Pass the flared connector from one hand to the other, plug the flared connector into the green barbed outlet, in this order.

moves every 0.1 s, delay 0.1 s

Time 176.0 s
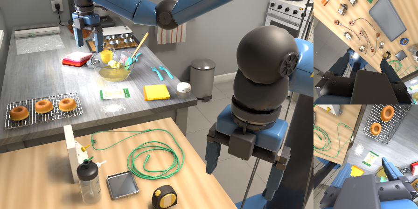C532 R436605516500600500417500556094e511567495 L537599340500600500417500556094e605564376

hold
R503500496500501500500
R507500489500503501500
R507499480501507504500
R505498472501510508460
R505498466501512510460
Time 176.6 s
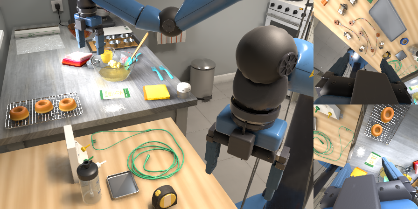C532 R439605508493600501423494564080e515576490 L537599340500600500417500556094e605563376

R506498463500512510460
R508497461498512510460
R510497460497512509460
R511497459496512508500
R512496457495511507500
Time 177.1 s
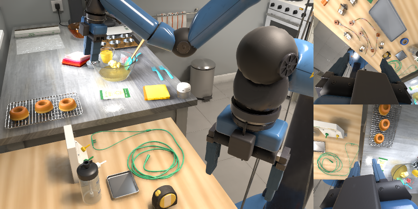C532 R443603486475597502442484580024e526588479 L537599340500600500417500556094e605563376

R514497456494511506500
R517500455494511505500
R522509457494511502500
R527520460494510498500
R530529465495509495500
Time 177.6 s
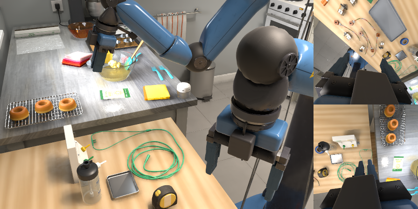C532 R454607462470595498462490592014e537597470 L537599340500600500417500556094e605563376

R532533469496508493500
R534534471496508492500
R535534472497508491500
R536534474498508491500
R537533475499508491500
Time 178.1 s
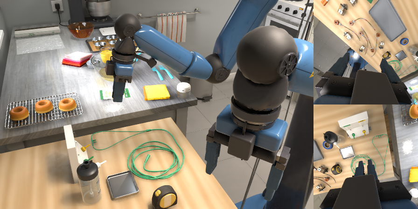C532 R473626446484599496476500597014e552604466 L537599340500600500417500556094e605563376

R537533475500508490500
R538533476501509490500
R536536477502510492500
R530540477501511494500
R520542482500511496500
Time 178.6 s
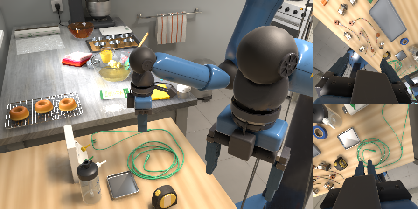C532 R493646432499600500495500600014e564608464 L537599340500600500417500556094e605563376

R509543491500512499500
R503543497500512500500
R501542499499512500500
R500534500499510500500
R500523501500506501500
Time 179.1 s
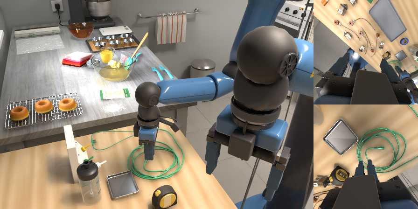C532 R495669430501600500517500599014e567609465 L537599340500600500417500556094e605563376

R499511501500503501500 L501499500
R500504500
hold
hold
hold
R501503501500498500500
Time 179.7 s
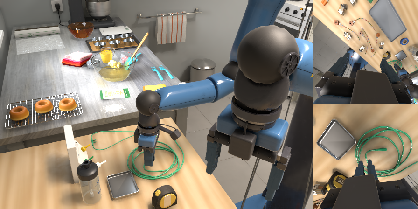C532 R495672430500600500519500598014e567609465 L537599340500600500417500556094e605564376

R502507501500496500500
R502514500500495500500
R502519500500495500500
R502519500
R501516500
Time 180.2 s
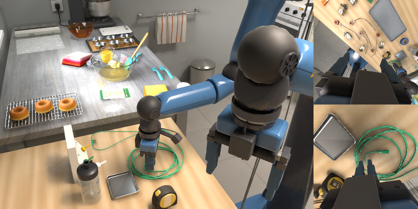C532 R496679430500600500512500599014e567609465 L537599340500600500417500556094e605564376

R500510500
R500505500
R500501500
hold
hold
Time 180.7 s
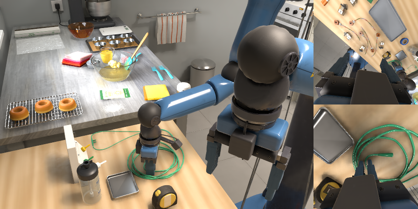C532 R496683430500600500512500599014e566609465 L537599340500600500417500556094e605564376

R500501500500500500486
hold
hold
hold
hold
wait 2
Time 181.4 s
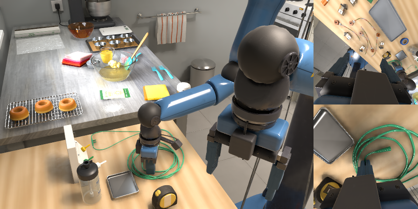C532 R496683430500600500512500599004e566609465 L537599340500600500417500556094e605564376

hold
R500493500
R500483500500499500500
R500470500500496500500
R501461501500491500500
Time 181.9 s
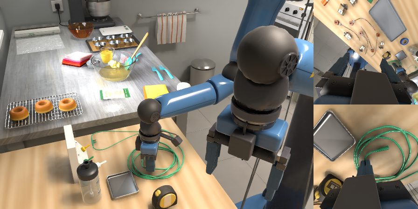C532 R496676430500600500509500600004e567609465 L537599340500600500417500556094e605564376

R501456500500484500500
R504457498500478499500
R513466494500476499500
R523478489501475500500
R531489484501475500500
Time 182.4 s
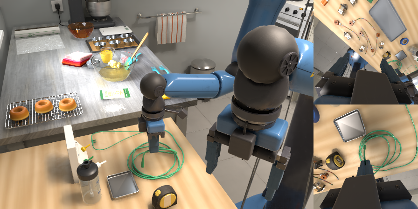C532 R501656427499600500470500595004e571610466 L537599340500600500417500556094e605564376

R537497481500475499500
R539500480500475499500
R538500481500475500500
R538501481499475500500
R538504481499475499500
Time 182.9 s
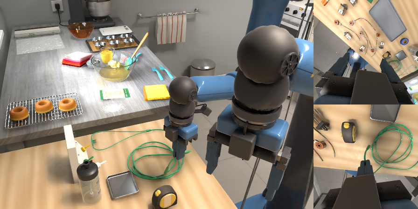C532 R522656416499600500429499570004e581611470 L537599340500600500417500556094e605563376

R538512481500475499500
R538521481500475499500
R537528481499476499500
R535534482499478500500
R527537486500483500500
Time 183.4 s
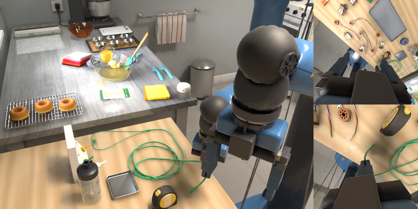C532 R543668406500600500405499531004e585611474 L537599340500600500417500556094e605564376

R518536492500489499500
R508531496499494499500
R502523499
R500513500
R500505500
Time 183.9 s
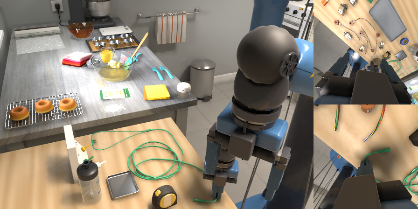C532 R548683404500600500402500520004e585611473 L537599340500600500417500556094e605564376

hold
R500500500
hold
hold
R500500500500500500520
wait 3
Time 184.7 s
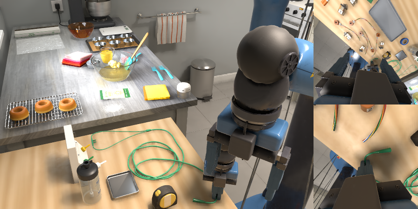C532 R548683404500600500402500520008e585611473 L537599340500600500417500556094e605564376

hold
hold
R500499500
R500493500
R500485501 L500500500500500500460
R498474502499502499500 L500500501500500500460
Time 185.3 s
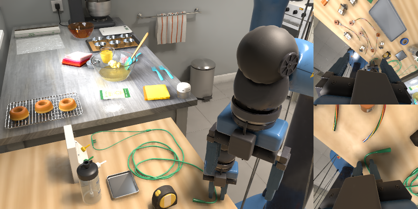C532 R547681404500600500402500520024e585611473 L537599340500600500417500556094e605563376

R494465503496503498500 L500501503500502500460
R486461505491506496500 L499506511500507500500
R479460508487510493500 L497513521500512500500
R474460510485512492500 L495519531500518500460
R472459511483512492500 L494523538500523500460
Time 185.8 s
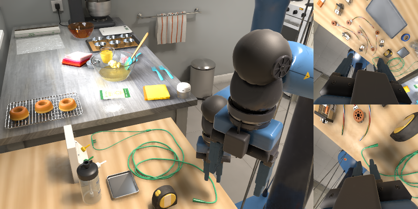C532 R540661406507598484406512531024e588611476 L536603347500600500425500567060e605568381

R472459511482512493500 L493524540500524500472
R471458510482512494500 L494524540500524500500
R470458509482513495500 L495525540500524500500
R470458510482513496500 L494525539500524500500
R470458510482512497500 L494525539500524500500
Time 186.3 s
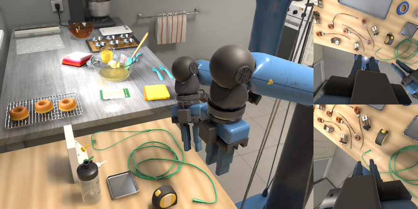C532 R525638412511586450417536544024e587611475 L533617369500600500463500593025e607577394

R469457511481512498500 L494524540500524500500
R468456511481513499500 L494525540500524500500
R469457511481513499500 L494524539501524500500
R473463510484511500500 L494523538501524500500
R478470508487508501500 L495522535500522501500
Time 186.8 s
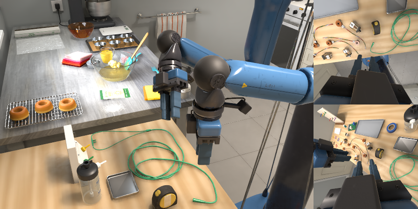C532 R508615418498563422429554546024e581611474 L529631391501600500509500600025e607580404

R487482504492505501500 L497515524500515501500
R495493501 L499508513500508500500
R499499499499501500500 L499503505
R500500499
hold
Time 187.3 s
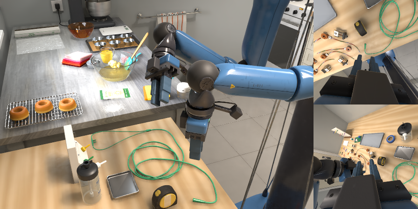C532 R503608420492555417432558544024e579611474 L528637400500600500529500596025e607580408

hold
hold
R500503501e499504500 L500503501e500504500
R500510500e499510500 L500510501e500511500
R500516500e499517500 L501516500e500517500
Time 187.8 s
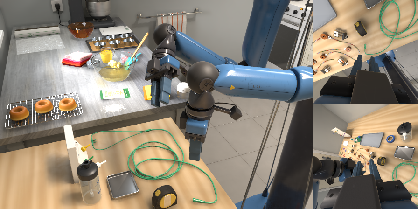C532 R503610420492555417432558544024e579613474 L528639400500600500529500596025e607582408

R501522500e501520500 L500522499e501520500
R501527500e503521500 L500526499e500521500
R500525500e502521500 L500525500e500521500
R500521500e499521500 L500521500e500521500
R500519500e498521500 L500519501e500521500
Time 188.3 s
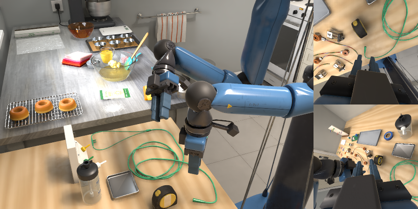C532 R503624420492555417432558544024e580625474 L528652400500600500529500596025e607594408

R500520500e499521500 L500520500e500521500
R500520500e499521500 L500520500e500521500
R500521500e499521500 L500520500e500521500
R500521500e500521500 L500521500e500521500
R500521500e500521500 L500521500e500521500
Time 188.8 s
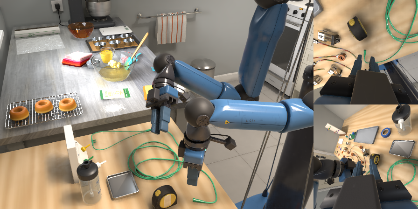C532 R503635420492555417432558544024e580636474 L528664400500600500529500596025e607606408

R501519500e499521500 L500519500e500521500
R501515500e497521500 L500515500e500521500
R500508500e497514500 L500509500e500515500
hold
hold
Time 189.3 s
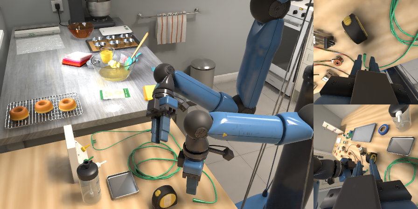C532 R503642419492555417432558544024e579645474 L528670400500600500529500596025e607614408

L501500500
hold
hold
L501504499500498500500
L502508498500495500500
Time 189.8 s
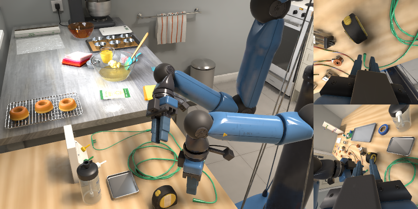C532 R503642420492555417432558544024e579645474 L528671400500600500527500596025e607614408

L503515498500494500500
L503521498500494500500
L502522499
L501520500
L500513500
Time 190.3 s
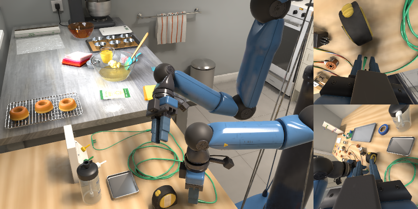C532 R503642420492555417432558544024e579645474 L529681399501600500520500598025e608615407

L499506500
L500502500
hold
hold
L500500500500500500475
hold
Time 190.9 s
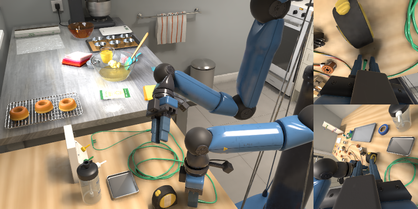C532 R503642420492555417432558544024e579645474 L529683399500600500520500598025e608615407

hold
hold
hold
hold
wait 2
L500493500
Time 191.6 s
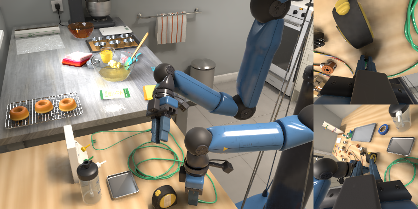C532 R503642420492555417432558544024e579645474 L529683399500600500520500598010e608615407

L500485500500499501500
L500475500501497501500
L500467501503494501500
L498462502505487502500
L494462502506479504500
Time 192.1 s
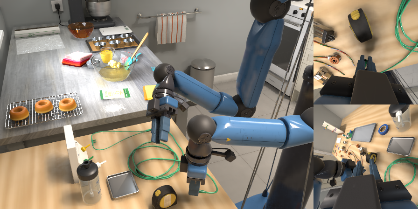C532 R503642420492555417432558544024e579645474 L528668399497600504509497600010e609616406

L483462502507475506500
L472463502508474507500
R500501499 L464468502507474508500
R500503496 L459476503505474509500
R499505493499499499500 L458486503504474510500
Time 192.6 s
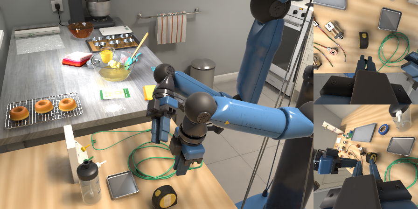C532 R503642419492555417432558544024e580645474 L512650400480597510462482591010e602608405

R499507491 L459494502504474510500
R499507490499499499500 L464498501503477509500
R500507490499499499500 L472499500501482508500
R499505493499500499500 L484500500500490505500
R500502496 L494500500
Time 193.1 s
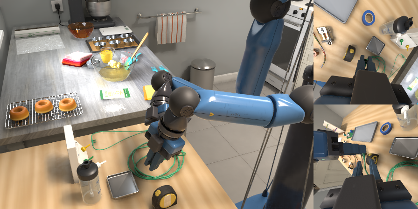C532 R502646414495553415432561542024e579645473 L496648401463593504435471570010e597599406

L499501500500499501500
hold
L501500500
hold
R500501500
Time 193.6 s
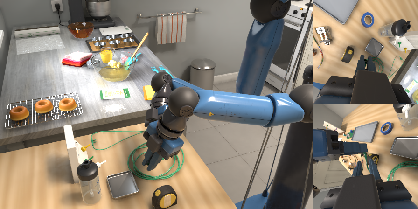C532 R503646413495553415433561542024e579645473 L495648401462593504435471570010e597599406

R500502497
R500503494499499501500
R499506489498499502500
R499509485498499502500
R499509485498499502500
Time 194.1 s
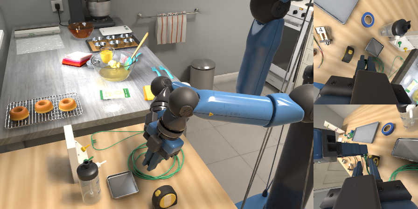C532 R502649409495551414431560540024e580645473 L495649401463593504435471570010e597599406

R499508488498499502500
R499505493
hold
hold
R500500500500500500476
hold
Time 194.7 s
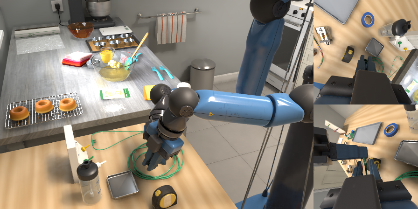C532 R502652405495550413429560538024e580645473 L495649401463593504435471570010e597599406

hold
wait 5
L500499500500500500522
hold
hold
hold
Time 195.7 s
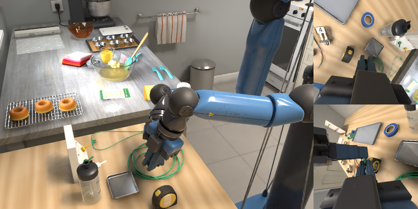C532 R502652405495549413429560538008e580645473 L495649401462593504435471570010e597599406

hold
R501499500
L502496500
L506488500
R498500502500501499500 L508482499
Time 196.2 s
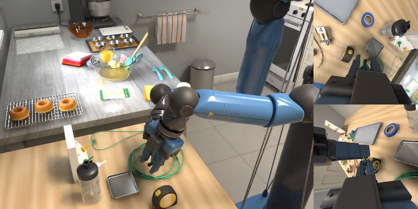C532 R502652405495550413429560538008e580645473 L496647401462593504435471570032e598601406

R495501504502502498500 L509478499
R486502511506505493500 L508480499
R475504520510510487500 L505486499
R467506526513513483500 L502491500
R463507529514514481500 L501494500
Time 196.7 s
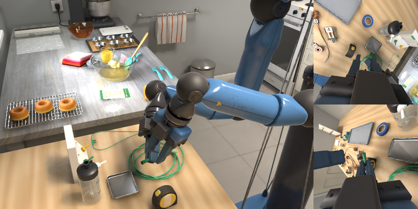C532 R494653412493559420443564552008e570644472 L500638400462592504435470570032e599603406

R463507530513514480500
R464506529512515479500 L500499500
R464505528511515478500
R463506527509514478500
R465508521507512482500
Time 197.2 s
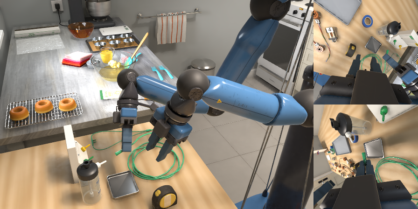C532 R473657428502577436488564576008e545635471 L500636400462593504435471570032e599603406

R470509511504508488500
R479508503502504494500
R487505499
R494503498
R498501499
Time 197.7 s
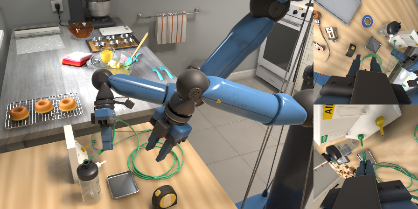C532 R460661432509579440507560580008e534629471 L500637400462593504435471570032e599603406

hold
hold
hold
R499501499500501501500
R497502498500501502500
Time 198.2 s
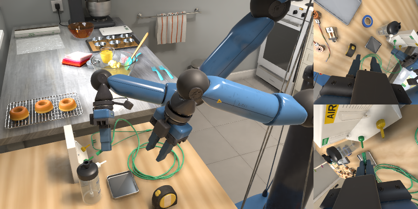C532 R460661431508579440506560580008e534629471 L500637400462593504435471570032e599603406

R495503498
R493503498
R493504497
R493504497
R493504497
